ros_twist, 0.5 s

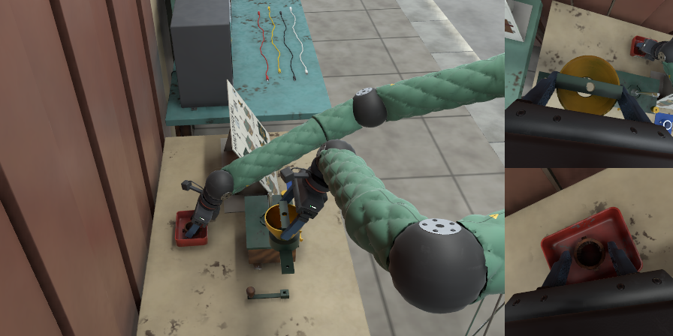R 1073 -210 29, 50 -2 -87, -4 -100 0, 62. L 773 39 327, 53 6 -85, 13 -99 0, 94. Camera 748 927 1220, 8 -77 -64, -100 -9 -3

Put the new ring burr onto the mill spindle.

right_twist: {linear: {x: -0.036, y: 0.003, z: 0.131}, angular: {x: 0.00, y: 0.00, z: 0.00}}
right_gripper: {position: 0.062}
left_twist: {linear: {x: 0.000, y: 0.000, z: 0.000}, angular: {x: 0.00, y: 0.00, z: 0.00}}
left_gripper: {position: 0.084}
